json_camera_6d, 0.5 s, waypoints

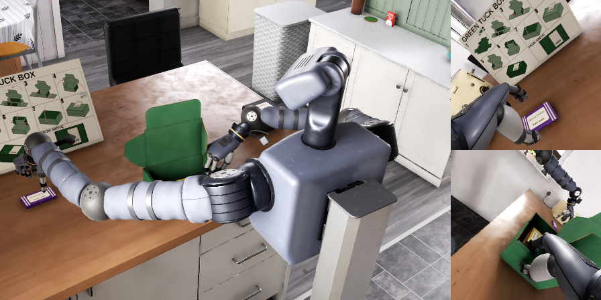R -28 81 1879, -20 84 51, -80 17 -58, 6, tips 16 41 123, 23 62 125, 6 61 123, -10 43 56, -22 42 51. L -572 93 1764, -5 82 57, 61 48 -64, 72, tips 15 -3 125, 24 -90 126, 6 -90 125, -10 -40 66, -22 -39 59. Base. Camera 2129, 6 -82 -57
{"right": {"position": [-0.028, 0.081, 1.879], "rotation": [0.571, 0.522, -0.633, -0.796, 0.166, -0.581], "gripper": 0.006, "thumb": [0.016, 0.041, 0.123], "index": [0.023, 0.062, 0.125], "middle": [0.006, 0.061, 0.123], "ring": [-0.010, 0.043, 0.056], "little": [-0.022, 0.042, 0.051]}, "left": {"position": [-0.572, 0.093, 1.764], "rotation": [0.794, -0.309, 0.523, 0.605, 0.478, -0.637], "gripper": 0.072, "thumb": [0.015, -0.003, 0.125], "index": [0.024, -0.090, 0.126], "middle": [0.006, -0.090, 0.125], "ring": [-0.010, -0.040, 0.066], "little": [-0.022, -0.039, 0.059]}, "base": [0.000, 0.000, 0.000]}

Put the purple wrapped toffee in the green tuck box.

{"right": {"position": [-0.028, 0.083, 1.880], "rotation": [0.572, 0.516, -0.637, -0.797, 0.167, -0.581], "gripper": 0.000, "thumb": [0.015, 0.051, 0.119], "index": [0.023, 0.056, 0.123], "middle": [0.006, 0.059, 0.123], "ring": [-0.010, 0.043, 0.056], "little": [-0.022, 0.042, 0.051]}, "left": {"position": [-0.579, 0.143, 1.798], "rotation": [0.790, -0.313, 0.528, 0.611, 0.475, -0.633], "gripper": 0.072, "thumb": [0.015, -0.003, 0.125], "index": [0.024, -0.090, 0.126], "middle": [0.006, -0.090, 0.125], "ring": [-0.010, -0.040, 0.066], "little": [-0.021, -0.039, 0.059]}, "base": [0.000, 0.000, 0.000]}
